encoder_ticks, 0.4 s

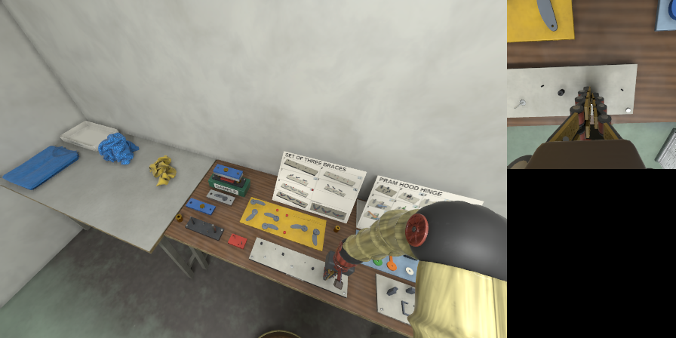R joints -18 16 41 109 2 14 -1, 424 132 47, -1 1 -100, 29 -96 -1, 2. Torso joints 285. Base. Camera 40 242 975, 54 41 -73, 61 -79 0
1843,2229,2517,3286,2075,2208,2034,2,285,0,0,2048

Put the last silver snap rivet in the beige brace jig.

1840,2239,2522,3281,2052,2198,2054,0,285,0,0,2048
